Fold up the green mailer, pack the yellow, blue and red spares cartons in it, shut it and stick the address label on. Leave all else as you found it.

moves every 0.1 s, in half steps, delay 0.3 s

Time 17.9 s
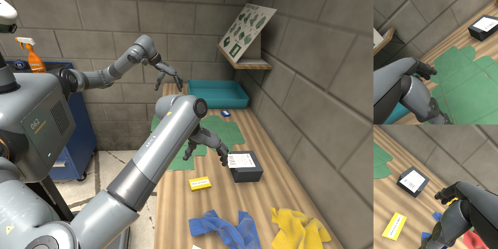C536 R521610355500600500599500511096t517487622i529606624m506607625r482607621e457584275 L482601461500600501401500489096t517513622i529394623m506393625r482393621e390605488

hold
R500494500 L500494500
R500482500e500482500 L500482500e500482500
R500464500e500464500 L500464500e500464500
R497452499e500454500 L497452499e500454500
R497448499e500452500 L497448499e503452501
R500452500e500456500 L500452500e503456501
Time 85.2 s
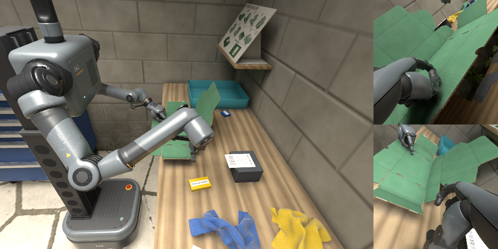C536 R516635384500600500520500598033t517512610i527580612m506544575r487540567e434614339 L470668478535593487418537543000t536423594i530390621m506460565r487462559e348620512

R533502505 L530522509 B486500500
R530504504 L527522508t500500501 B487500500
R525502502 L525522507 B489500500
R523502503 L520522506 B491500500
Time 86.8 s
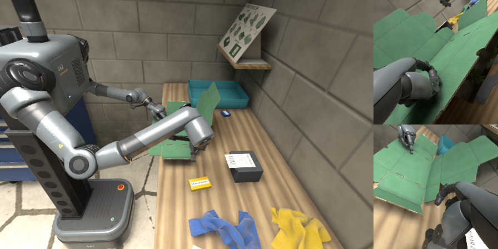C536 R516635384500600500520500598033t523515612i527585614m506543578r487540568e431607343 L470667478536592486419539544000t536423594i529395623m506460565r487462559e347625513

Rt486535478i501509492m500537481r494561478 Li500506501
Rt488514492i501504495m500508493r498520484 Li500505501
Rt493500504i500497503m500485510r500499500 Li500504501
Rt493490512i498487512m500435517r504458521 Li500502501
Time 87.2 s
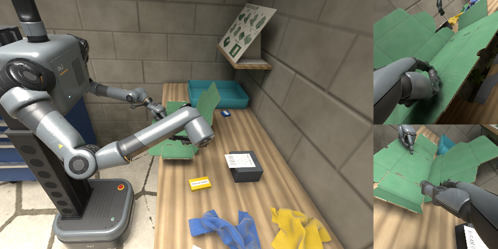C536 R516635384500600500520500598034t573587584i533637603m506639614r480623614e431607343 L470667478536592487419538544000t536423594i529395623m506460565r487462559e347625513

Rt486484516i497475519m500401485r508410505 Li500501500
Rt478483513m500420449r508406460 Li500501500
Rt481487507m500463444r504444442 Li500501500
Ri499492504 Li500501500
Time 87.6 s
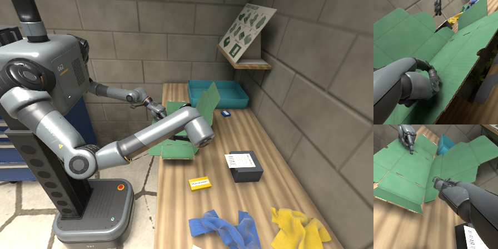C536 R516635384500600500520500598021t560599579i533638602m506635616r479638603e431607343 L470667478536592487418538544000t536423594i529395622m506460565r487462559e347625513

Rt497495501m500499490 Li500501500
Rt499498501m500500496r500501494
R485502506499498498500t499499500m500500498 L501496502
R447502523499494494500 L503474501502500504500
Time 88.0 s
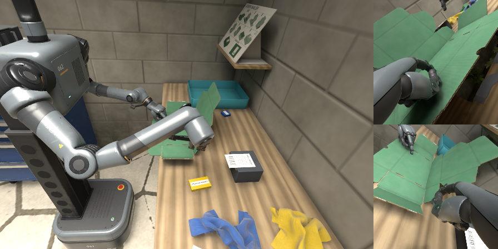C536 R516635384500600500520500598000t537580594i530614619m506541568r487537565e431607343 L470667478535593487418538544000t536423594i529392621m506460565r487462559e347625513

R413502536499490487500 L510458498502506505500i500501501
R400502542498490486500 L523460497507518510500i500497500
R401504544499490487500 L535472495510528513500
R405506547499488487500 L544480496511532515500i500498499
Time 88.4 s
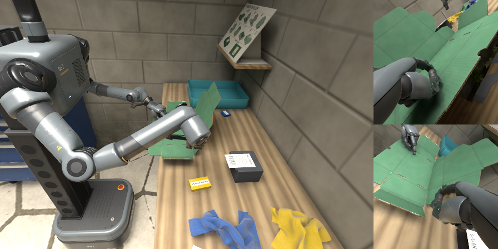C536 R512635386502600500518500598000t535578594i530610621m506540565r487538559e427611342 L471665479534593487418536544000t536423594i529393621m506460565r487462559e347625513

R410510549499488487500 L544484496511530515500
R413520556499492487500 L541484495511530515500
R418528562501494487500e436530509 L540482496511532515500
R427534567500494485500e441526515 L540482496511532515500
